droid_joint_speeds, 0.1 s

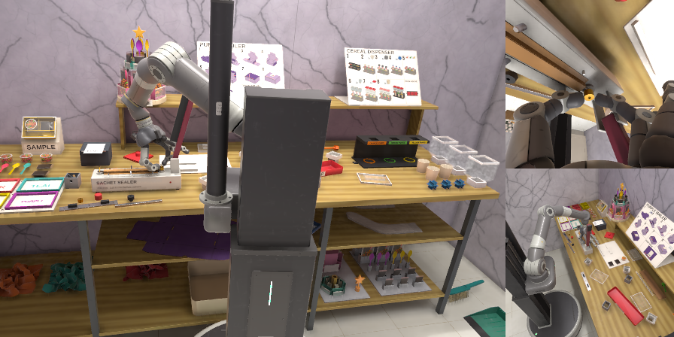R joints -71 54 -37 82 -5 83 48, 471 383 89, -7 -34 -94, 78 -60 15, 16, tips 0 -21 158, 30 125 157, 0 19 160, -30 124 157. Torso joints 733. Base. Camera -1008 149 739, 91 -8 -40, -6 -100 7

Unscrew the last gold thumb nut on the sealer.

[0.00, 0.00, 0.00, 0.00, 0.00, 0.00, 0.00, 0.91, 0.000, 0.024, 0.000, 0.000, 0.000, 0.000, 0.000, -0.029, 0.001, 0.000, 0.000, 0.000, 0.000, 0.000, 0.000, 0.00]
